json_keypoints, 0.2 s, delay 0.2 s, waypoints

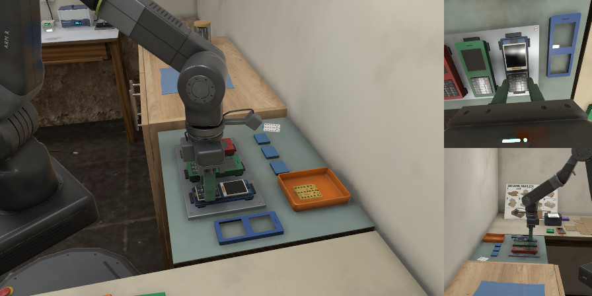R 298 -387 35, 0 0 -100, -55 -84 0, 39. Camera -47 -774 469, 59 59 -55, 70 -71 -1
{"arm": {"points": [298.4, -387.6, 155.1, 314.6, -362.4, 35.1, 282.1, -412.1, 35.0]}}

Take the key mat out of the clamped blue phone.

{"arm": {"points": [277.2, -404.3, 172.1, 292.8, -380.4, 52.1, 261.8, -427.6, 52.0]}}
